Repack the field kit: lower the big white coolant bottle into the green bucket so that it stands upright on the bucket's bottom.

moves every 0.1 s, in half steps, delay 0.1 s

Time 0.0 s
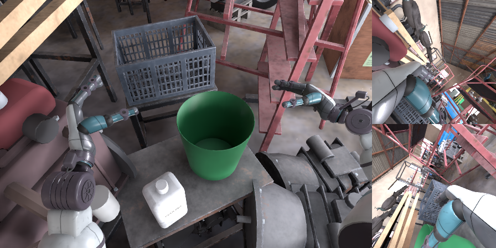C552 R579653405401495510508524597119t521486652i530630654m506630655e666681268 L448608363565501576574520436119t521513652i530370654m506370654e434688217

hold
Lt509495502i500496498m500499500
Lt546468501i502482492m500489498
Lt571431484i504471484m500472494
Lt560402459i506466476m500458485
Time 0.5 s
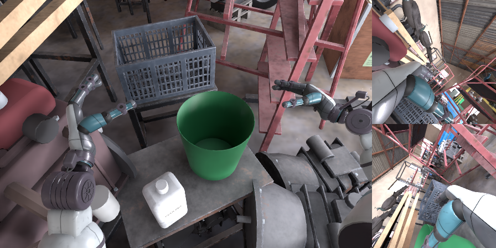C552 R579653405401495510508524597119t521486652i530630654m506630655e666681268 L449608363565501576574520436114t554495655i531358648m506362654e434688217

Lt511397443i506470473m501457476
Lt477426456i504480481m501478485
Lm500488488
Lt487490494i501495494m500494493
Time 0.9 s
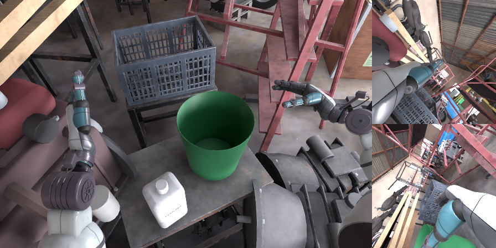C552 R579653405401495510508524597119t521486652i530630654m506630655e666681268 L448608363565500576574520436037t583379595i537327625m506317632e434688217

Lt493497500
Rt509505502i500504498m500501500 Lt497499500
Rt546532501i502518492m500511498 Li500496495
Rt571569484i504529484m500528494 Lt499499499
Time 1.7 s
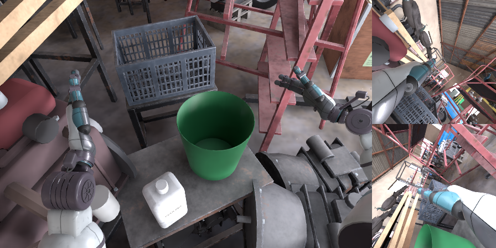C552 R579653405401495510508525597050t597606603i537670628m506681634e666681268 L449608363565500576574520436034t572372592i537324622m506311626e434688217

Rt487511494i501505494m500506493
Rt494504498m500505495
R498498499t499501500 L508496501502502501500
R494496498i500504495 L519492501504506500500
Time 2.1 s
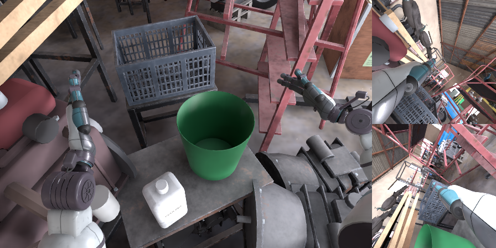C552 R579653405401495510508524597034t575627592i538675623m506689626e666681268 L449608363566500576574520436034t572372592i537325623m506311626e434688217

R487494495501498498500 L539484500510514502500
R480490492t498501500 L556476499514520501500
R470484488501498498500i500502497 L575470495516526502500
R465480486499496497500 L590468491518532503500
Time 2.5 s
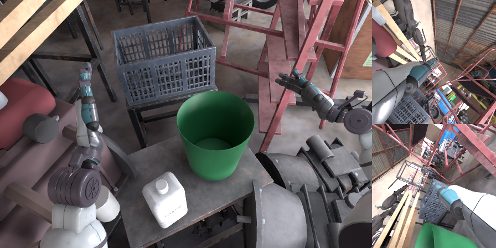C552 R576652403400496509507524597035t574627592i537676621m506690626e667681269 L458604363573496568567526430034t572372592i537325623m506311626e432686217

R462478483499494497500t501500500 L594470481518534503500
R458476481497494497500 L592474474516534502500
R451474478494494498500t501500500 L591482467513534501500e432430497
R441466474492490499500t499501500 L592486459510536502500e477472510
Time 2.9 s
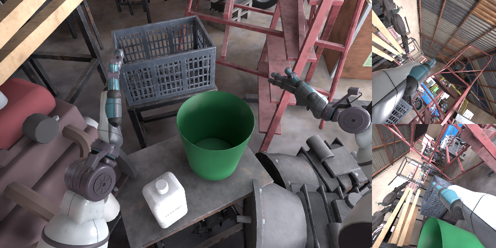C552 R568647400400498505504525597035t576627592i537675623m506689626e669678272 L478598358587491548548536420034t572372592i537325623m506311626e420676217

R433462469490488498500t499500500 L593492451504536501500
R425458461486484499500 L592496442498536499500
R417454454481482499500 L580502439492532499500
R412452450479480498500t497502500 L562510441483528495500
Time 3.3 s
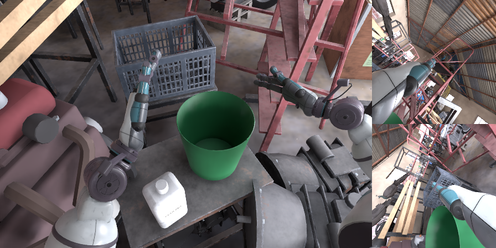C552 R553639392400498496496534594036t576626592i537675623m506689626e672675280 L497597347596490526528537412034t572372592i537325623m506311626e418673219

R410454445477478497500t499501500 L541512445474522494500e465470473
R414458444477478499500t499501500 L524514451469516492500e450454463
R421462445477478499500 L510516459465512490500e448446458
R427466445477480497500t498501500 L499518465463508490500e451448455
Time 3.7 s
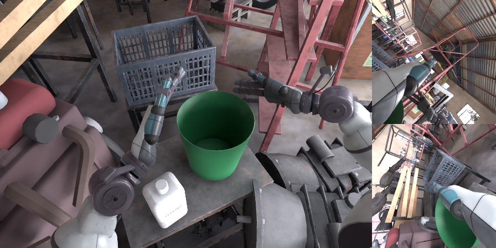C552 R536630380402497482483549585034t574628592i537675623m506689626e672669295 L505599336598488515517519403034t572372592i537325623m506311626e413669214

R435470448480480496500t499500500 L490516472463504490500
R441476448480480496500 L484518476461500489500
R446478453482482497500t501500500 L480518479461500489500
R450482452482484497500t499501500 L478518480463500490500
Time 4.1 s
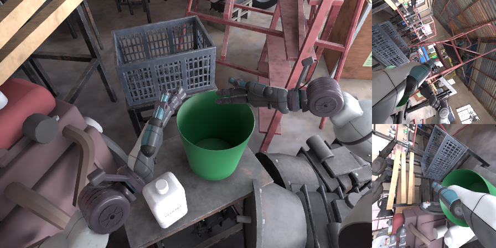C552 R523625368405496469473562574034t573628592i537675623m506689626e672662311 L503603330597483517515490402034t572372592i537325623m506311626e404659205

R454484454484484496500 L475518481463498490500
R458486455484484496500t499500500 L472518483463496490500
R459490458484484496500t498500500 L471522482463496490500
R461494457485486494500t499500500 L470524484462496492500
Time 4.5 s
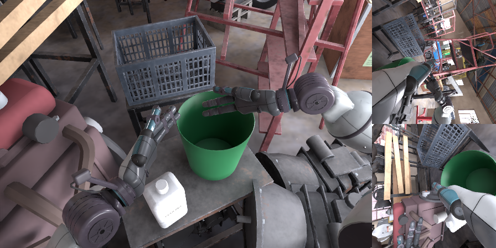C552 R513621358409494459467571562034t573628592i537675623m506689626e669656323 L498607327595480523515463408034t572372592i537325623m506311626e400652196

R465496458488486493500 L470522484462494492500
R467498459488486493500 L470524484462494492500
R469500460488486493500 L468526483462494493500
R469504460488488491500 L468528483461492495500
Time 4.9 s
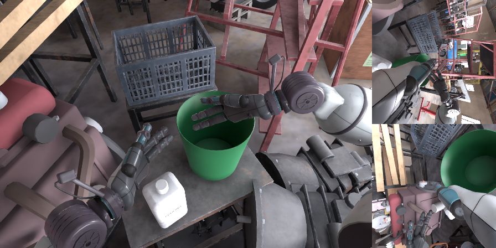C552 R506621348413493451465578551034t572628592i537675623m506689626e666649333 L491612323592480533515439422034t572372592i537325623m506311626e397645188

R470508462488488491500 L468530483463490496500
R472512463489488489500 L466534482462490498500
R474516464489488489500 L467538480462490498500
R475520464492488488500 L467540480463490500500
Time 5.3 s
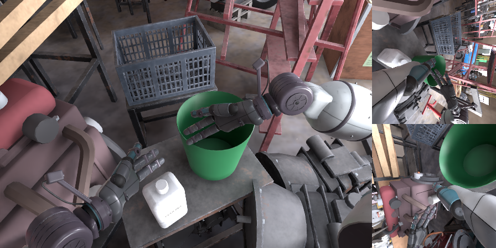C552 R500623340417495444467585542034t572628592i537675623m506689626e661646342 L484619320589488544517420443034t572372592i537325623m506311626e394637181

R475526464493490486500 L467544480464488505500
R476530469493492484500 L464544481463488507500e489460489
R477536471494492483500 L464548483464486509500
R480542475497492481500 L463550485467486513500
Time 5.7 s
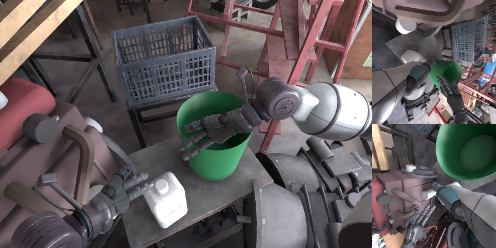C552 R496628333420499439472589535034t572628592i537675623m506689626e654647347 L478628317585500552522409465034t572372592i537325623m506311626e392630177

R483546478498494482500 L464550488470486516500
R487542484498496482500 L467544491476488518500
R491534490500498485500 L476534495483490517500
R494524493500498489500 L484522498489494511500
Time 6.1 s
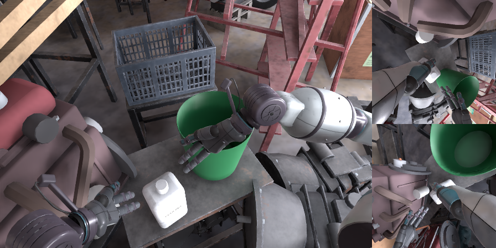C552 R492637329423507436481593532034t572628592i537675623m506689626e646650351 L470638314579519559533406487034t572372592i537325623m506311626e391626176

R497516497 L491514501493498506500
R499508497 L496506500
R500502500501500498500 L500502500499500502500
hold
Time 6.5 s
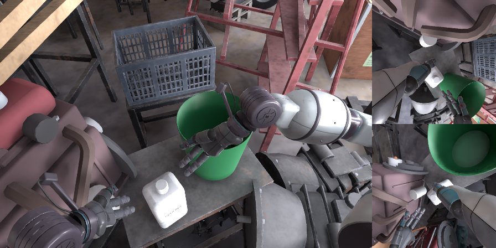C552 R492641328424510435486594532034t572628592i537675623m506689626e644651352 L467642314576527560538408493034t572372592i537325623m506311626e391626178

hold
Le497490501
Le492472499
Le490460498
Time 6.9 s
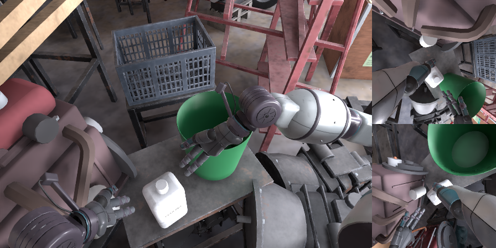C552 R492641328425511435486594532034t572628592i537675623m506689626e644651352 L467642314576527560538408493034t572372592i537325623m506311626e390625178

Le492458499
Le492458499
L500500500e492458499
Le493458501
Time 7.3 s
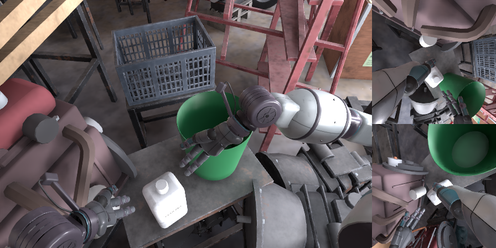C552 R492641328425511435486594532034t572628592i537675623m506689626e644651352 L467642314576527560538408493034t572372592i537325623m506311626e388617177

Le494460500
Le494462500
Le495462502
Le495462502
